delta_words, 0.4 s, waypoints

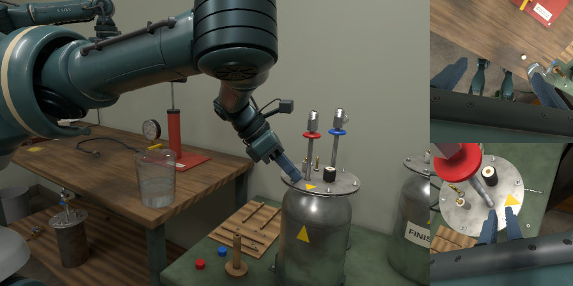R 175 245 575, 68 73 -9, -10 -3 -99, 15. L -345 56 961, 0 100 0, 95 0 -32, 110. Base. Camera 1231, 0 29 96, 100 0 0

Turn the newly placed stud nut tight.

R down 2 near 6 tipaway 1 ccw 1 close 1 L left 1 down 1 tipaway 0 B500500500
